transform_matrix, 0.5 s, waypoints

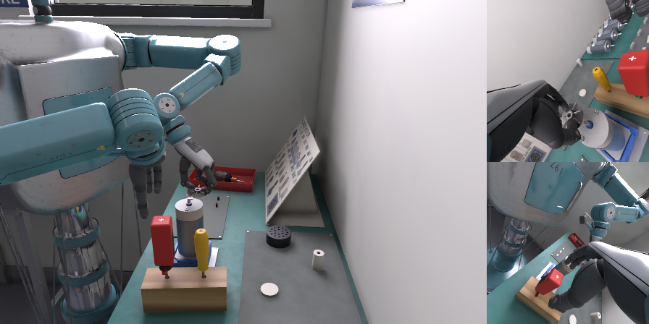R 410 -121 296, -5 4 -100, -48 88 6, 71, tips 15 4 124, 24 90 125, 6 89 125. L 392 77 216, 0 0 -100, -100 -1 0, 11, tips 17 -27 108, 18 -61 110, 7 -45 63. Base. Camera 832 -574 619, -40 83 -38, 90 44 1
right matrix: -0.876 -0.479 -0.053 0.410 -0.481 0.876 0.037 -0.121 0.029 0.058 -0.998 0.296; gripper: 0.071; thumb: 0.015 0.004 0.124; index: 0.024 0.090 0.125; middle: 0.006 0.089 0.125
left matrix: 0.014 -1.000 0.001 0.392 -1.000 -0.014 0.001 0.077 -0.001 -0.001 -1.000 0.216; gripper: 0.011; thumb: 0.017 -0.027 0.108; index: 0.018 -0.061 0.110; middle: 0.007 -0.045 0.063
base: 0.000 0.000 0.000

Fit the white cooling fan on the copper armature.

right middle: 0.006 0.090 0.125
left matrix: 0.013 -1.000 0.009 0.374 -1.000 -0.013 0.009 0.063 -0.009 -0.009 -1.000 0.196; gripper: 0.000; thumb: 0.018 -0.035 0.104; index: 0.020 -0.050 0.105
